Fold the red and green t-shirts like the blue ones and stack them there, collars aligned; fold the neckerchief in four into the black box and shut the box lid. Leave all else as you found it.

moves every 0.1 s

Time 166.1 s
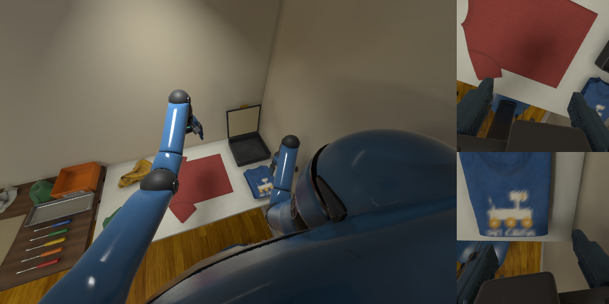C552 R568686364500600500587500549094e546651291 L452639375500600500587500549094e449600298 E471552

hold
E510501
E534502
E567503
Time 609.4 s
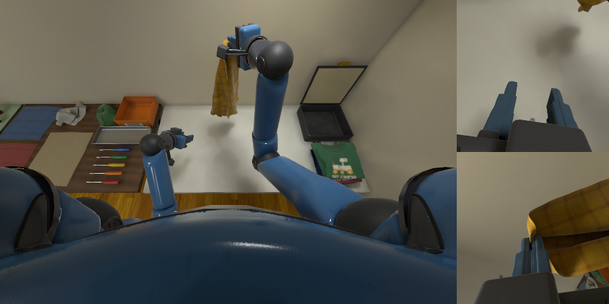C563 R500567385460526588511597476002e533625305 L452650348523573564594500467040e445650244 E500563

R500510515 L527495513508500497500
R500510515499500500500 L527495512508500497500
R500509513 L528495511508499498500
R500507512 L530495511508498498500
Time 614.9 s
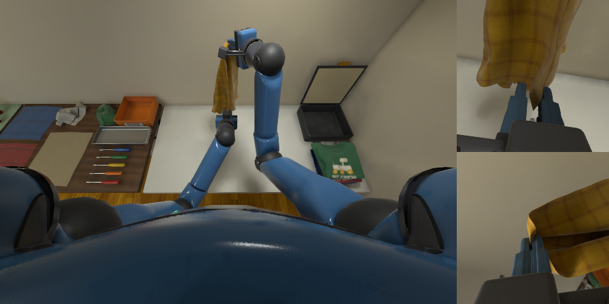C563 R500574396461528588512596475002e535626305 L497647382503541591600499497018e455648264 E500563

L500499500500500500494
hold
hold
L500500499500500500496
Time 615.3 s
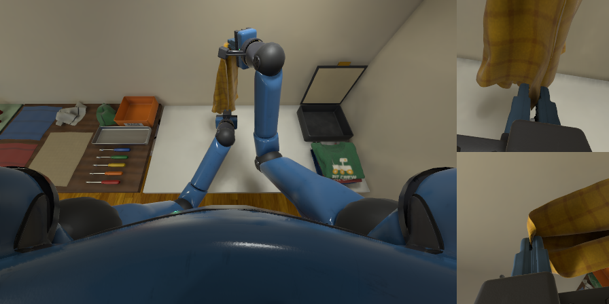C563 R500574396461528588512596475002e535626305 L497647382503541591600499497006e455648264 E500563

hold
hold
L500500500500500500495
hold
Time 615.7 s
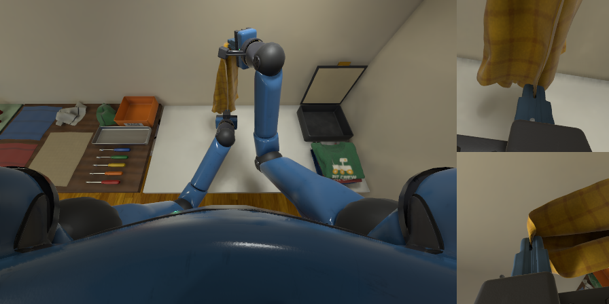C563 R500574396461528588512596475002e535626305 L497647382503541591600499497002e455648263 E500563

hold
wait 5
R501499500 L499498500500501501500
R503498500 L497497500499501502500
R505497500499500500500 L495496500499501504500
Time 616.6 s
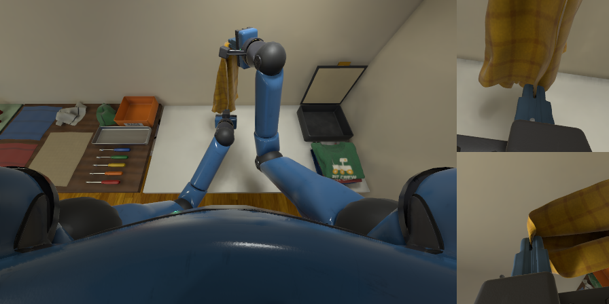C563 R501574396461528588512596475002e535626305 L496646382503542591600501496002e455648264 E500563

R507497499 L493494501499502505500
R510496500499501500500 L490492501499502507500
R512496500498501499500 L488490501498503508500
R513496500498501499500 L487488501498503509500
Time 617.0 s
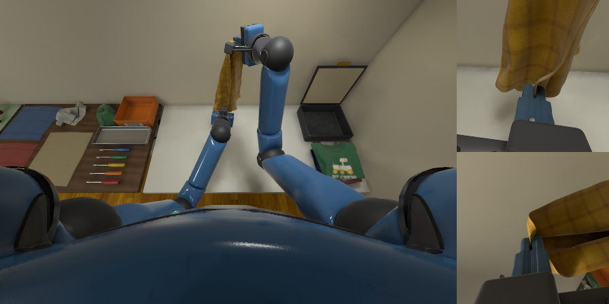C563 R506572396462530587512595472002e537625307 L491643382502544590599512492002e455648265 E500563

R514496500498501499500 L485486502498503511500
R516496500498501499500 L484484502497504512500
R517497499497501499500 L483483502497504513500
R517499499497502499500 L482482503497504514500
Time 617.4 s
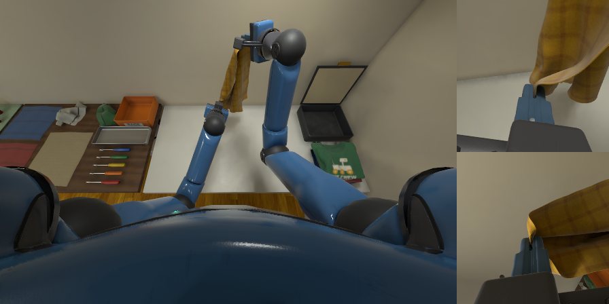C563 R513571396464534587513594468002e540623310 L484636383499548588594530485002e455647268 E500563

R517501499497502499500 L482481503497505515500
R517503499497502499500 L482480503497505515500
R518505499497502499500 L482480504497505515500
R517508498497502499500 L483480504496505516500
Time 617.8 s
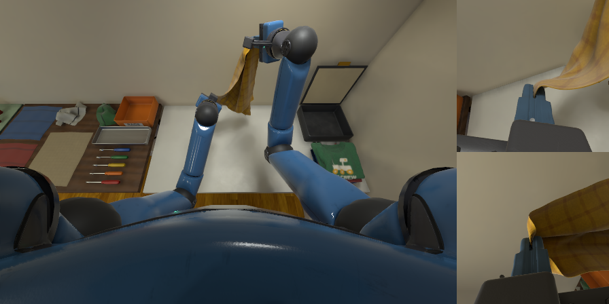C563 R521573396467539586513592464002e544622311 L476627385494551586583550476002e456645274 E500563

R516511498497501499500 L483480504496505516500
R515514498497501499500 L484481504497505516500
R514516498497502499500 L485482505497505516500
R512518498497502499500 L486483505496505516500
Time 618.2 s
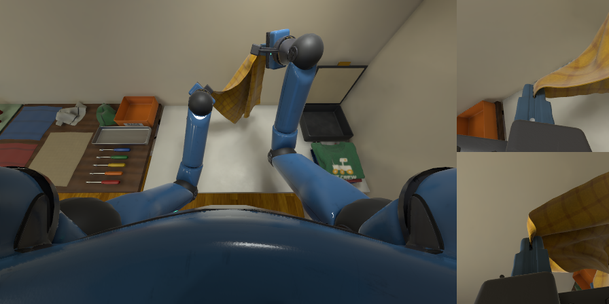C563 R527579395469543585514590459002e547625309 L469619387488554583566567466002e457642282 E500563

R512519498497502499500 L487484505496505516500
R511521498497502499500 L489485505497505515500
R509522497497501499500 L491486504497505515500
R508523497497501499500 L492487504497505514500
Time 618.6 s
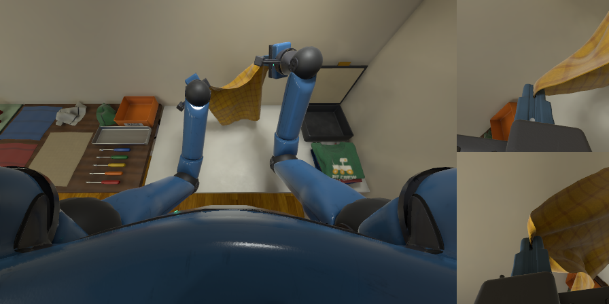C563 R531589394472547583514588455002e550629304 L464612389482555582546578458002e458639288 E500563

R507522497497502499500 L493488504498504513500
R505521498497502499500 L494489504498504512500
R504520498498501499500 L496490503497504512500
R503519498498501499500 L497491503498503510500
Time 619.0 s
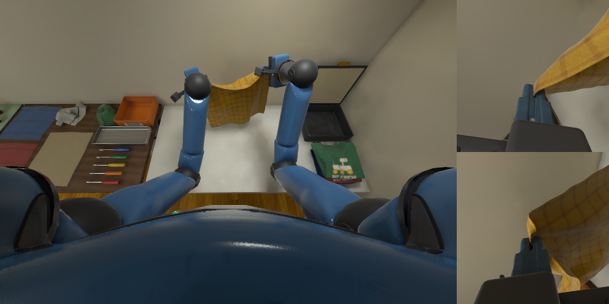C563 R534598393474551582515586451002e550633299 L462608391477554581529583452002e459636292 E500563

R502517498498501499500 L498492503498503509500
R501514498 L498494502498503507500
R500511499499500499500 L499495501499502505500
R500507499 L499496501500501504500
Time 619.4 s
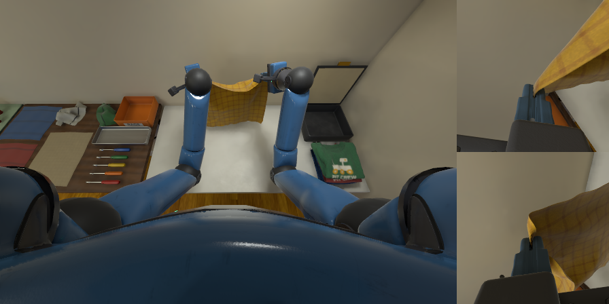C563 R534604393476553581515585450002e550636295 L461606392474554580519584450002e460634295 E500563

R500504499499501500500 L499497501500501503500
R501502499
hold
hold
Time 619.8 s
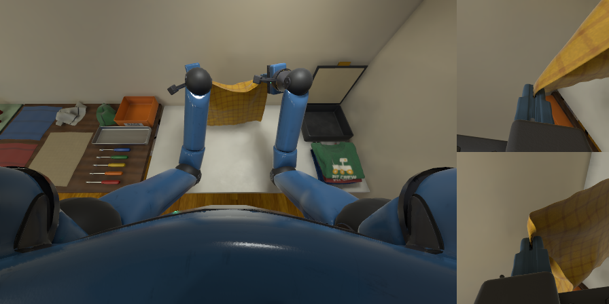C563 R534605392476553581515585449002e550636295 L461605392474553580517585449002e460634295 E500563

hold
hold
hold
hold
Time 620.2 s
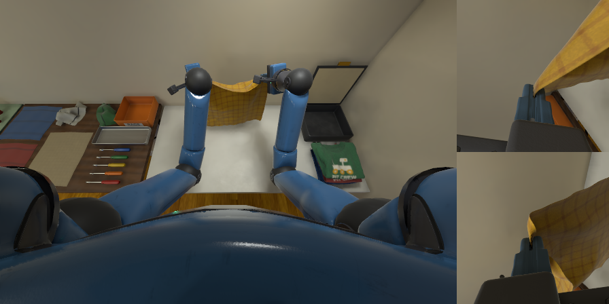C563 R534605392476553581515585449002e550636295 L461605392474553580517585449002e460634295 E500563

hold
hold
hold
hold
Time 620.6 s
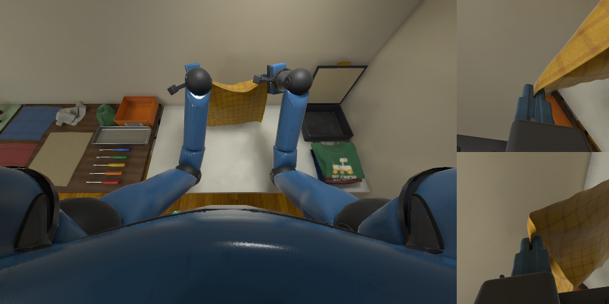C563 R534605392476553581515585449002e550636295 L461605392474553580517585449002e460634295 E500563

hold
hold
hold
hold
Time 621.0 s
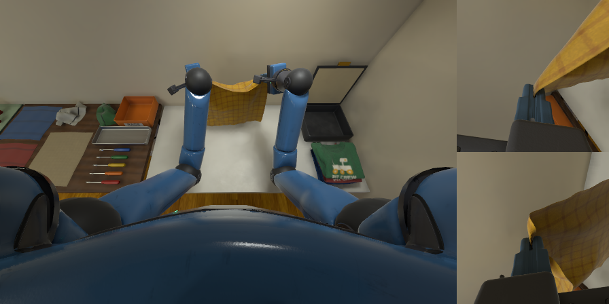C563 R534605392476553581515585449002e550636295 L461605392474553580517585449002e460634295 E500563

hold
hold
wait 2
R501500502500497500500 L499500501
R502500504500493500500 L498500504499500500500
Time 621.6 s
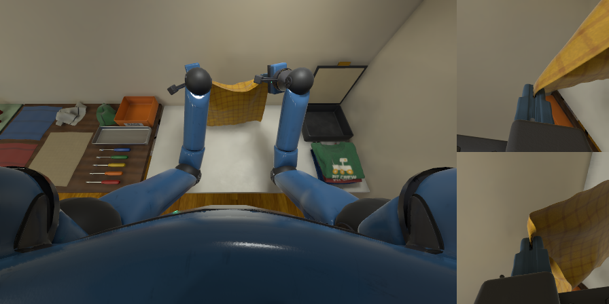C563 R535605393474553580517585449002e551636295 L461605393474553580517585449002e460634295 E500563

R504500506499490500500 L496500506
R505500507498489499500 L496500507498500500500
R504499506498489499500 L496499506498500499500
R503500504498492499500 L496500504498500499500
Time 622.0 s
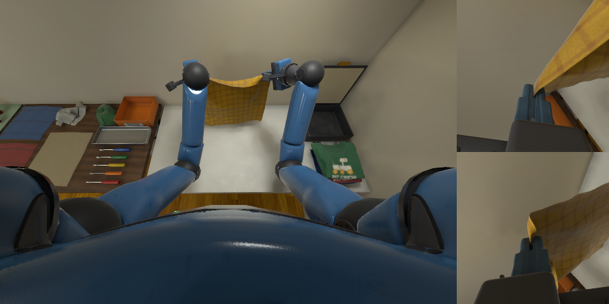C563 R536605395463555575525583451002e555633299 L459605395474556579518583447002e460632298 E500563

R502505500498496499500 L497505500498500499500
R501511496498499499500 L499511496498500499500
R500519492498500499500 L500519492497500499500
R500524489497500499500 L500524489497500499500
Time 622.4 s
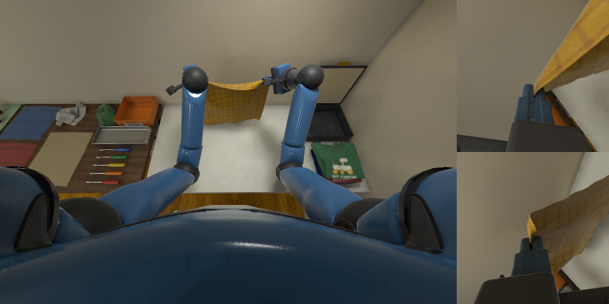C563 R537612394461558571528581448002e556634297 L459612393475559576519580444002e459634296 E500563

R500526488497500498500 L500526488497500499500
R500526487497500498500 L500526487497500500500
R500524487497500498500 L500524487497500500500
R500521486497500499500 L500521486497500499500
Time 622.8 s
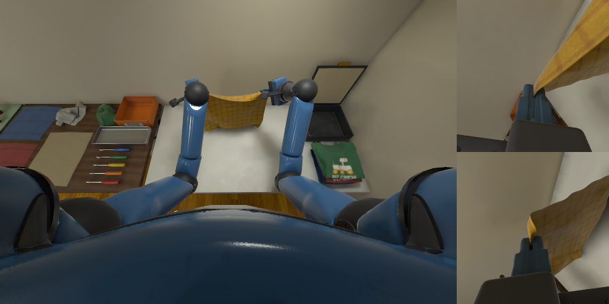C563 R537623388463563569530578445002e555639290 L459623388476563574520578440002e457639288 E500563

R500520485497500499500 L500520485497500499500
R500519484497500498500 L500519484497500499500
R500518483497500498500 L500518483497500499500
R500519483 L500519482497500499500
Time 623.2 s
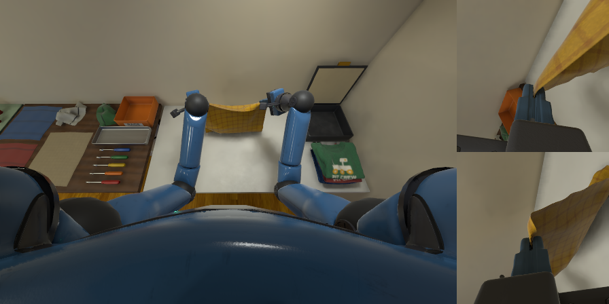C563 R537631381464566566531575442002e554643282 L459631380477566571521575437002e455643281 E500563

R500519482498500499500 L500519482497500499500
R500518481497500498500 L500518481497500499500
R500517480497500498500 L500518480496500499500
R500518480497500499500 L500517480496500499500
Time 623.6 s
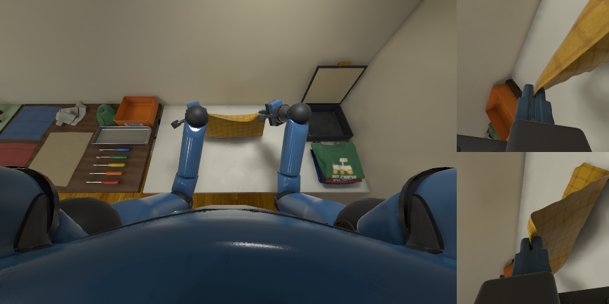C563 R537640373466569564533572439002e554646272 L459640372478570568522571434002e453646272 E500563

R500517480497500499500 L500517480497501499500
R501517479497500498500 L500517479497501499500
R500517478497500498500 L500517478497500499500
R500517478496500498500 L500516478496499499500
